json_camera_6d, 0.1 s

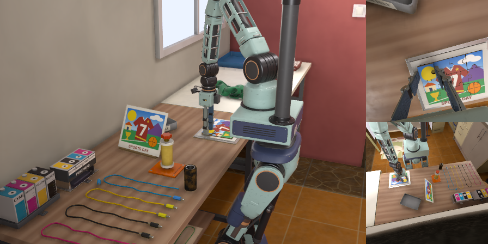R 117 28 1958, 1 93 37, 40 -35 85, 47. Base. Camera 795, -1 -93 -37
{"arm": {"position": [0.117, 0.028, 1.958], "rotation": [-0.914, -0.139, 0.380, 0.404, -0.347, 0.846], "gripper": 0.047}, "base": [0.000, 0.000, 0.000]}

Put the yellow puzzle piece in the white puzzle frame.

{"arm": {"position": [0.116, 0.027, 1.957], "rotation": [-0.914, -0.139, 0.380, 0.405, -0.347, 0.846], "gripper": 0.065}, "base": [0.000, 0.000, 0.000]}
